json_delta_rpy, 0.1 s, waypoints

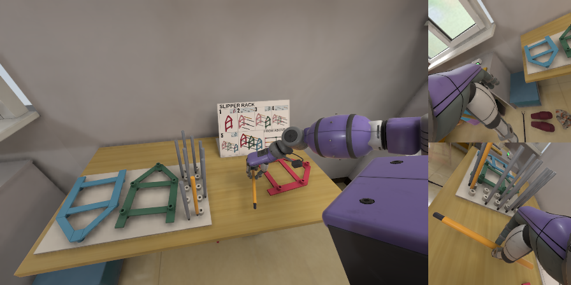R 386 -409 99, 0 0 -100, 71 70 0, 1, tips 15 36 125, 16 58 126, 7 45 63, -10 43 56. L 295 456 366, 0 0 -100, -100 0 0, 96, tips 15 12 123, 21 -106 124, 4 -106 125, -13 -107 122. Base. Head -34 38. Camera 140 -48 590, 65 -44 -62, -56 -83 0

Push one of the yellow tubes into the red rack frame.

{"right": {"position": {"x": -2.4, "y": -13.9, "z": 51.3}, "rotation": {"roll": -4.4, "pitch": -1.4, "yaw": -2.5}, "grip": 0.00, "thumb": {"thumb_x": 1.2, "thumb_y": 12.1, "thumb_z": -4.0}, "index": {"index_x": 1.7, "index_y": -10.9, "index_z": -3.8}, "middle": {"middle_x": 0.0, "middle_y": 0.0, "middle_z": -0.2}, "ring": {"ring_x": 0.0, "ring_y": 0.1, "ring_z": 0.0}}, "left": {"position": {"x": 0.0, "y": 0.2, "z": 0.6}, "rotation": {"roll": 0.1, "pitch": 0.2, "yaw": 0.0}}, "base": {"forward": -0.1, "left": 0.2, "turn_left": 0.0}, "head": {"pan": 0.2, "tilt": -0.1}}
